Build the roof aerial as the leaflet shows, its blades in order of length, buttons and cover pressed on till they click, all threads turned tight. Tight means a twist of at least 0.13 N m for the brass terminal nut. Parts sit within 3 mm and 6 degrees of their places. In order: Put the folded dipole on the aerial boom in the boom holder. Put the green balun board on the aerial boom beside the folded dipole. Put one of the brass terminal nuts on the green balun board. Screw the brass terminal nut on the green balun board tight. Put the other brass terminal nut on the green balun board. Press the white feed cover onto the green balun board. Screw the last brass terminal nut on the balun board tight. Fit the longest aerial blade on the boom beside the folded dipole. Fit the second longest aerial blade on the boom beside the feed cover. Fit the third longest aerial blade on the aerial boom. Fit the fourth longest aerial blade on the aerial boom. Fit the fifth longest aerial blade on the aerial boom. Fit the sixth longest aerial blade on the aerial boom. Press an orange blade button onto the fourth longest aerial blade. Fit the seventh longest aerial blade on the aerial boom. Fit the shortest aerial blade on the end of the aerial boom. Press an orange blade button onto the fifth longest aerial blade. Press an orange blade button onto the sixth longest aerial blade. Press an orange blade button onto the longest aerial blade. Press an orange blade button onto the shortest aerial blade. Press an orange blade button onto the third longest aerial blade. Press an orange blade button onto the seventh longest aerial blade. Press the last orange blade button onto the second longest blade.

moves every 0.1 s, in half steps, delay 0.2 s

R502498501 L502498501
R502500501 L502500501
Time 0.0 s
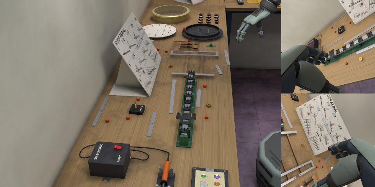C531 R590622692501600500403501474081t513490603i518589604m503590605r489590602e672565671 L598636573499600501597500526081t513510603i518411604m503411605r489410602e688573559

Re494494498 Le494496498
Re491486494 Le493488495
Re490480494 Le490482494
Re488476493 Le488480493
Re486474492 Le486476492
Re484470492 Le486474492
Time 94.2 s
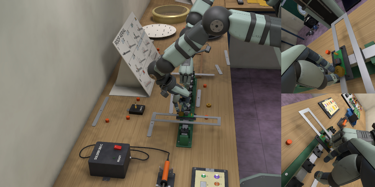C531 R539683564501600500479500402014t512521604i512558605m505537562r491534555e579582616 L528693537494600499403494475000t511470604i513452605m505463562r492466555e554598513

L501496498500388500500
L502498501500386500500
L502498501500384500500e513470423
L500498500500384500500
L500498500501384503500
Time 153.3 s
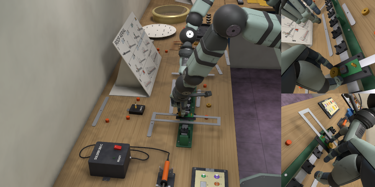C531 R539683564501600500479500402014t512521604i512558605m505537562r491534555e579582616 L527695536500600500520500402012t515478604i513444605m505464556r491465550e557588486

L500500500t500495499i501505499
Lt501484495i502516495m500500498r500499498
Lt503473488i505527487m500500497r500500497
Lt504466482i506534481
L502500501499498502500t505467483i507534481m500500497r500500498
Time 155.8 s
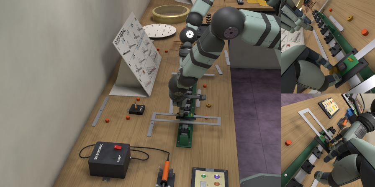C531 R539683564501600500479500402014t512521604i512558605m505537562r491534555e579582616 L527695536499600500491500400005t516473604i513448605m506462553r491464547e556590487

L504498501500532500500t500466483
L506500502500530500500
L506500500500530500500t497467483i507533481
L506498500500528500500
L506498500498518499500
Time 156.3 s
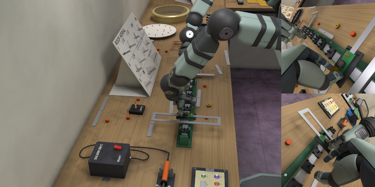C531 R539683564501600500479500402014t512521604i512558605m505537562r491534555e579582616 L527695536499600501463500407004t521472604i513448605m506462553r491464547e554593492

L506500500t494468483
L506500500500502500500
hold
Lt497476489i505527487
L504500500498496499500t497491497i502510497
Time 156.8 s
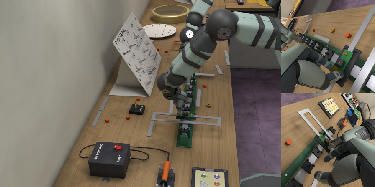C531 R539683564501600500479500402014t512521604i512558605m505537562r491534555e579582616 L527695536499600500453500412004t522472604i513448605m506462553r491464547e553594494

L504500500498494499500t499500500i500499500
L504500500500490500500t499501500
L504498500500484500500i500499500
L502498501500462500500t500501500
L502500501500438500500t500502500i500498500
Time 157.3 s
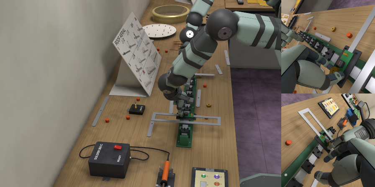C531 R539683564501600500479500402014t512521604i512558605m505537562r491534555e579582616 L527695536499600500458500409007t522474604i513446605m506462553r491464547e554594494

L503498499500422500500t500504500i500496500
L503498499500418500500t500503499
L502498501499448502500t497503500i500499500m500501503r500501503
L500498500499480502500t496502500m500501504
L500498500r500501503
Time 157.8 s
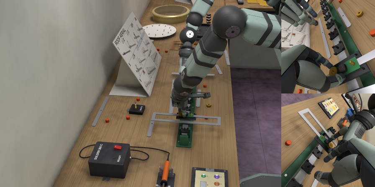C531 R539683564501600500479500402014t512521604i512558605m505537562r491534555e579582616 L527696536500600500512500401013t522477604i513443605m506462553r491464547e556589486

hold
hold
hold
Lt495498500i500503500m500500506r501501505
Lt495497500i500505500
hold
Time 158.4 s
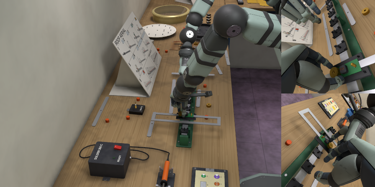C531 R539683564501600500479500402014t512521604i512558605m505537562r491534555e579582616 L527695536499600500521500402014t518479604i513443605m506463557r491465551e557588485

L502500501t498497500i500505500
Lt499498500i500504499
Lt500487497i502515495m500500498r500500499
Lt502475490i505526488m500500497r500500497
Lt504467484i507534481
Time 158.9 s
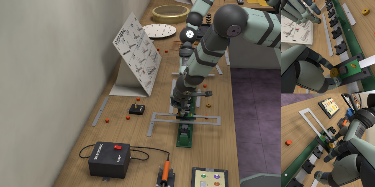C531 R539683564501600500479500402014t512521604i512558605m505537562r491534555e579582616 L527695536499600500521500402010t513477604i512445606m506463562r492466555e557588485

L503500499500500500500m500500497
Lt505467484i507535480m500500497r500500498
Lt505468484r500500498
Li507536480m500500497r500500498
Lr500500498
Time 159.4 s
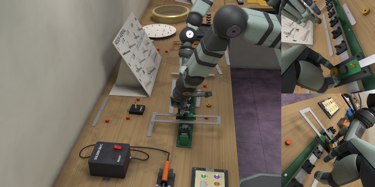C531 R539683564501600500479500402014t512521604i512558605m505537562r491534555e579582616 L527695536499600501520501402008t512474604i513446606m506463558r492466552e557588485

Lm500500498r500500498
Lm500500498r500500498
Lm500500498r500499498
Lm500499498
hold
hold
Lr499499499
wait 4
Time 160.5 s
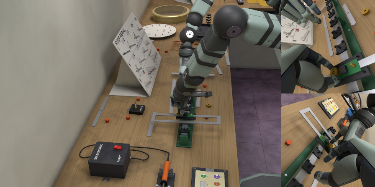C531 R539683564501600500479500402014t512521604i512558605m505537562r491534555e579582616 L527695536499600501520501402008t512474604i513445606m506462553r491464547e557588485

L504500501498512499500
L504500500498526499500
L504500500498530499500
L506500500498530499500
L506500500498530499500
L506502500498532499500
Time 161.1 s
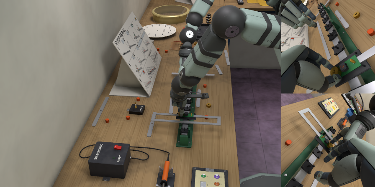C531 R539683564501600500479500402014t512521604i512558605m505537562r491534555e579582616 L527695536499600501503501400007t515474604i512446606m506462553r491464547e556589487

L504500501500532500500
L504500501500530500500t500473487i506530483
L504500501500530500500t499470485i507533481
L504500500500532500500
L504500500500532500500
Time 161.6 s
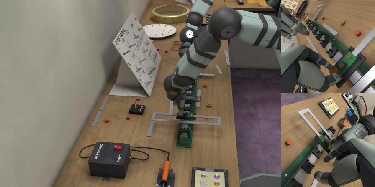C531 R539683564501600500479500402014t512521604i512558605m505537562r491534555e579582616 L527695536499600500474500403006t518473604i513449605m506462553r491464547e555591491

L504500500498530499500t496470485
L507500498498520499500
L507500498
hold
L507500498500500500500t493470485i507533480
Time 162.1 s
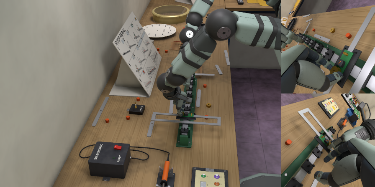C531 R539683564501600500479500402014t512521604i512558605m505537562r491534555e579582616 L527695536500600500453500412005t520473603i513449605m506462553r491464547e553594495

hold
hold
L504500500500498500500t497477491i505526487
L503500499500494500500t497492498i502510497
L504500500500492500500t500501500i500499500
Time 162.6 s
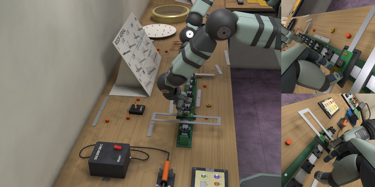C531 R539683564501600500479500402014t512521604i512558605m505537562r491534555e579582616 L527695536499600500453500412005t520473603i513449605m506462553r491464547e553594495

L504500500500484500500
L503498499500462500500t499501500e505492472
L502498501500438500500i500500499
L503498499500420500500t500502500i500498500
L503498499499418502500t500503499i500496500
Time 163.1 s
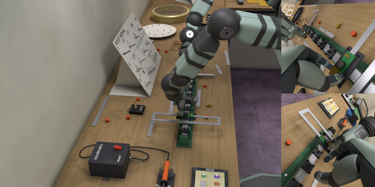C531 R539683564501600500479500402014t512521604i512558605m505537562r491534555e579582616 L527695536500600500474500403009t520476604i513446605m506462553r491464547e554592492

L500496500499448502500
hold
L499500502500498500500
hold
Lt493502501i500501500m499501510r501502509
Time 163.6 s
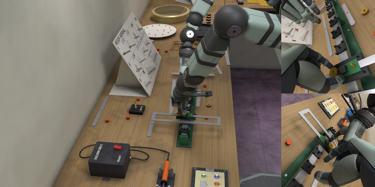C531 R539683564500600500479500402014t512521604i512558605m505537562r491534555e579582616 L527695536499600500520500402013t520478603i513443605m506462553r491464547e557588485

Lt493499501i500504500
hold
Lt498497501i500504500
Lt499497501
Lt500496501i499500500
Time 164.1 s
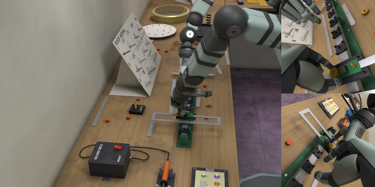C531 R539683564501600500479500402014t512521604i512558605m505537562r491534555e579582616 L527695536500600500520500402012t513478604i513445605m505463562r492466555e557588485

L503500499t500497499i500505499
Lt501486495i502516495m500500498r500500498
Lt503475489i505528487m500500497
Lt504467483i507534481r500500497
Lt505468484i507534481m500500497
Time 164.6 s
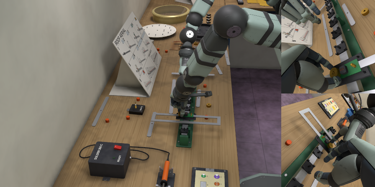C531 R539683564501600500479500402014t512521604i512558605m505537562r491534555e579582616 L527695536500600500520500402009t512476604i513445606m505463561r492466555e557588485

Lt505468484i506535480r500500498
Li507535480m500500497r500500498
Lr500500498
Lt506468484m500500497r500500498
Lr500500498
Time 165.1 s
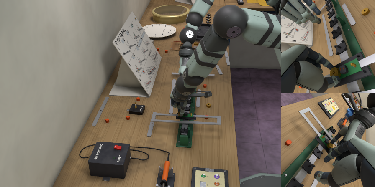C531 R539683564501600500479500402014t512521604i512558605m505537562r491534555e579582616 L527695536499600501520501402007t511474604i513445606m505463558r492466552e557588485

Lm500500498r500500498
Lm500500498r500500498
Lr500499498
Lm500499498
Lr499499499
Lr499499499
Lt507468484
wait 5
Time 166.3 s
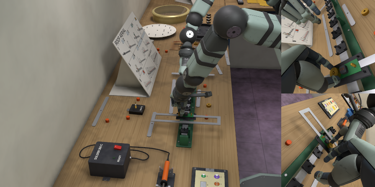C531 R539683564501600500479500402014t512521604i512558605m505537562r491534555e579582616 L527695536500600501519501402008t512474604i513445606m505462552r491464547e557588485

hold
hold
hold
hold
Lt507468484i507535481
hold
hold
hold
hold
hold
hold
Lt507468484
hold
hold
hold
hold
hold
Lt507468484
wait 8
Li507535480
hold
hold
hold
hold
L504500501500510500500t507468484
L504500500500524500500t508468484
L506500500498530499500t507468484
L506500502497530501500
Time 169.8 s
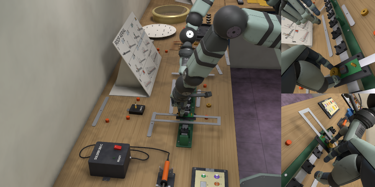C531 R539683564501600500479500402014t512521604i512558605m505537562r491534555e579582616 L527695536499600501516501401008t513474604i513446606m505462552r491464547e556589485

L506500500498530499500t504469484
L508500501498530499500
L510500502498532499500t501470485
L508500501498532499500t500470485i507532482
L508500501498532499500
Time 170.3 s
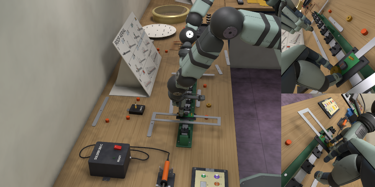C531 R539683564501600500479500402014t512521604i512558605m505537562r491534555e579582616 L527695536499600501488501401005t518473603i513448605m505462552r491464547e555590488

L506500500498532499500
L506500500500532500500
L506500500500530500500t497470485
L507500498
L507500498499506497500t494471485
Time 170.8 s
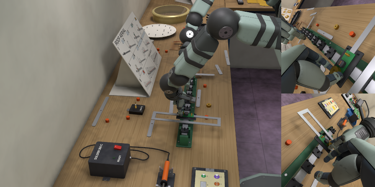C531 R539683564501600500479500402014t512521604i512558605m505537562r491534555e579581616 L527695536499600500460500408005t521473603i513449605m505462552r491464547e554593493

hold
L507500498500502500500
Lt493471485i507532481
hold
L503498499500500500500t492471485
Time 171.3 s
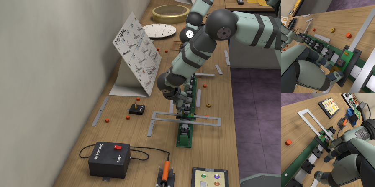C531 R539683564501600500479500402014t512521604i512558605m505537562r491534555e579581616 L527695536499600500453500412004t521472603i513449605m505462552r491464547e553594495

hold
Lt491471485i507533481
hold
L502498501500500500500
Lt490471485i507533480
hold
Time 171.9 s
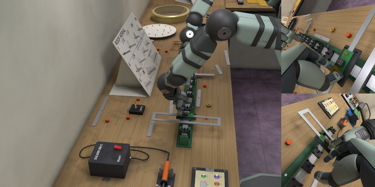C531 R539683564501600500479500402014t512521604i512558605m505537562r491534555e579582616 L527695536499600500454500411005t521472603i513448605m505462552r491464547e553594494

hold
Lt492472486i507532481
Lt495486495i503517493
Lt501500500i500501500
Lt500501500i500499500
hold
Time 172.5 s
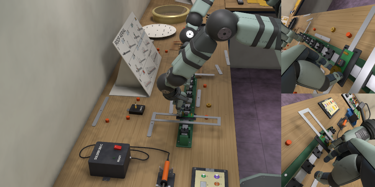C531 R539683564501600500479500402014t512521604i512558605m505537562r491534555e579582616 L527695536499600501454500411006t520473604i513448605m505462552r491464547e553594494

Lt498500500i500499500
Lt498501500i500499500
Lt499503500i500497500
Lt499503499
hold
Lt497502500m500501504r500501504
Lt495501501m500502506
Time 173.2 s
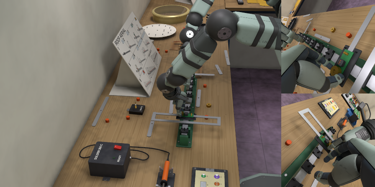C531 R539683564501600500479500402014t512521604i512558605m505537562r491534555e579582616 L527695536499600501454500411011t520476604i513444605m505462552r491464547e553594494

Lt495501501m500501507r500500505
Lt496500501m500500505r500501505
Lm500500504
Lm500500502r501501503
L504488500500502500500t499500500m500500502
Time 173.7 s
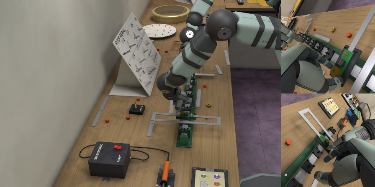C531 R539683564501600500479500402014t512521604i512558605m505537562r491534555e579582616 L527695536499600500454500411013t514479604i513442605m505464559r491465552e553594494

L506470500
L512450498
L517432496500498500500
L537438482500496500500
L566460468498496499500
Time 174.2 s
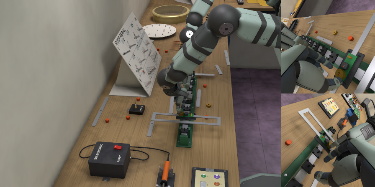C531 R539683564501600500479500402014t512521604i512558605m505537562r491534555e579582616 L528689536499600501453500412013t513479604i513442605m505464562r492466555e555589494

L579484462498496499500
L571498468500496500500
L550508477500496500500
L529514486
L516512493
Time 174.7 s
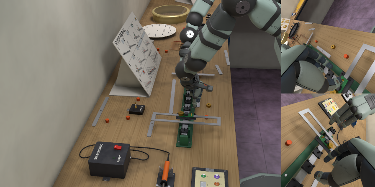C531 R539683564500600500479500402014t512521604i512558605m505537562r491534555e579582616 L543681528499600500456500410013t513479604i513442605m505464562r492466555e563574489

hold
L504500500
hold
L502498501500498500500
B500497502
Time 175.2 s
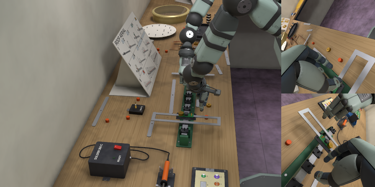C531 R539683564501600500479500402014t512521604i512558605m505537562r491534555e579582616 L547683526499600500457500410013t513479604i513442605m505464562r492466555e563574488

B500488507
B500475514
B500463520
B500453525
B500445530
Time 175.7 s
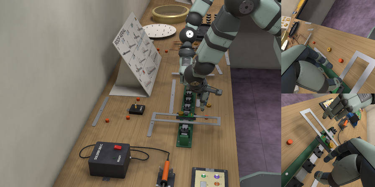C531 R539683565501600501481501402014t512521604i512558605m505537562r491534555e578582620 L548683528500600501460500408013t513479604i513442605m505464562r492466555e565574492

B501440534
B501436536
B501437535
B501438534
B501443532
